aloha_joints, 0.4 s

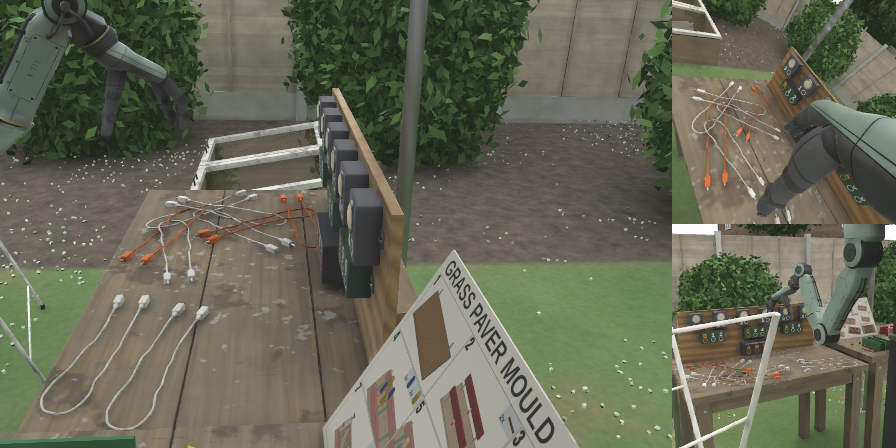R joints 32 26 123 21 -115 -18, 560 -204 316, 0 0 -100, 100 0 0, 115, tips 19 -13 148, 27 125 149, 5 126 150, -16 126 145. Torso joints 689. Base. Camera 113 -1376 613, 58 72 -38, 79 -61 3
[0.559, 0.448, 2.149, 0.359, -2.003, -0.307, 1.00, 0.019, -0.013, 0.148, 0.027, 0.125, 0.149, 0.005, 0.126, 0.150, -0.016, 0.126, 0.145, 0.689, 0.000, 0.000, 0.000]

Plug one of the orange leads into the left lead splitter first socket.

[0.560, 0.448, 2.153, 0.361, -2.006, -0.307, 1.00, 0.019, -0.013, 0.148, 0.027, 0.125, 0.149, 0.005, 0.126, 0.150, -0.016, 0.126, 0.145, 0.689, 0.105, 0.000, 0.000]
